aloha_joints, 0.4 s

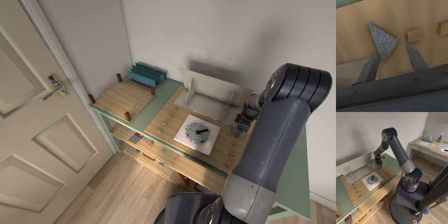R joints 22 51 81 1 49 89, 517 -184 63, -1 1 -100, -93 37 1, 56. Torso joints 528. Base. Head 5 49. Camera 19 160 752, 66 6 -75, 9 -100 0
[0.387, 0.896, 1.411, 0.013, 0.847, 1.550, 0.51, 0.528, 0.000, 0.000, 0.000, 0.095, 0.849]

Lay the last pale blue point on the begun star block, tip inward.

[0.408, 0.923, 1.382, 0.003, 0.848, 1.589, 0.51, 0.528, 0.000, 0.000, 0.000, 0.093, 0.849]
